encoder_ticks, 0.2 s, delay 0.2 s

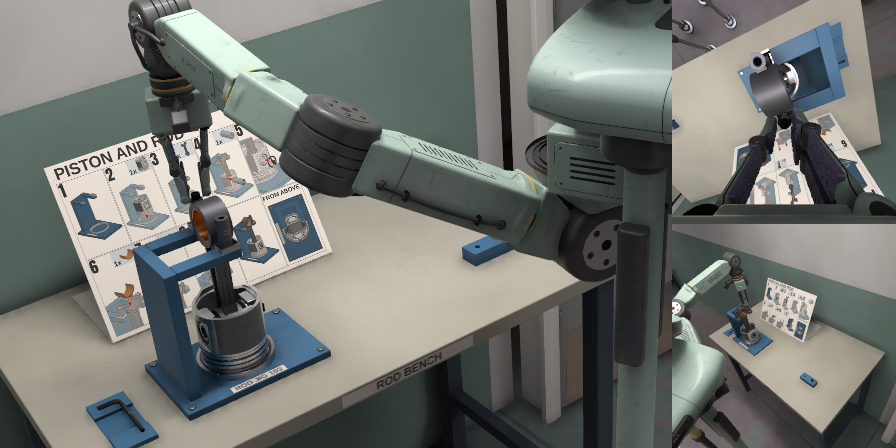R joints -56 121 86 76 61 101 -157, 759 122 1053, 0 0 -100, 73 68 0, 18. Torso joints 610. Base. Camera -239 1142 1711, 53 -71 -47, -83 -54 -11
1408,3422,3022,2915,2737,3194,265,18,610,0,0,2048

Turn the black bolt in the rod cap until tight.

1409,3406,3002,2917,2757,3207,428,0,610,0,0,2048
